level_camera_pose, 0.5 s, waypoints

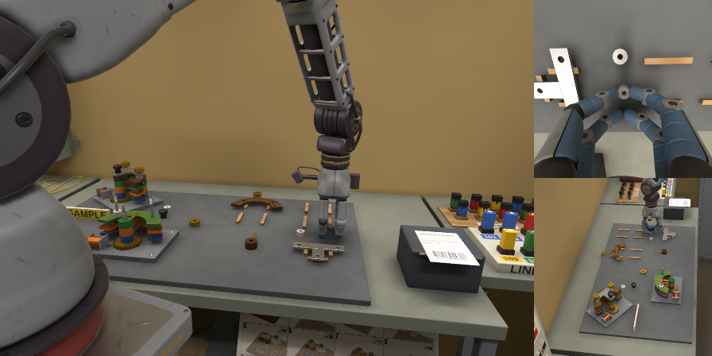R 143 361 739, 0 100 -1, 15 1 99, 13, tips 18 -13 146, 18 16 146, -18 7 143, -18 -6 143. Base. Camera 388, 0 31 95, 100 -1 0
R536590435500600499515501599013t500500500i500500500m500500500r500500500 B500500500

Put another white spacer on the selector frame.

R530580434500600499515501599000t500507497i500488496m500498499r500502499
